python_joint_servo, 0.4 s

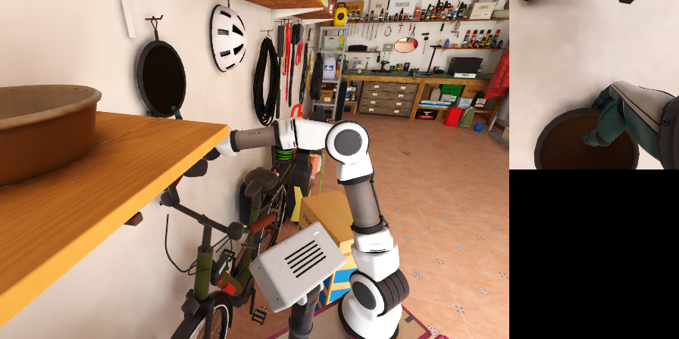R joints -3 22 51 88 -146 36 5, 891 317 1438, 87 -11 49, 29 90 -32, 44, tips 15 17 124, 21 76 125, 4 77 125, -12 77 122. Camera 22 412 1666, 79 -39 -48, -45 -89 -1
arm.servo_j([-0.047, 0.378, 0.897, 1.538, -2.554, 0.626, 0.091])
arm.gripper.move(0.044)
arm.move_thumb(0.015, 0.017, 0.124)
arm.move_index(0.021, 0.076, 0.125)
arm.move_middle(0.004, 0.077, 0.125)
arm.move_ring(-0.012, 0.077, 0.122)

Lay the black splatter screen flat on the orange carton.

arm.servo_j([-0.021, 0.375, 0.891, 1.501, -2.556, 0.570, 0.089])
arm.move_index(0.021, 0.076, 0.126)
arm.move_ring(-0.012, 0.076, 0.122)
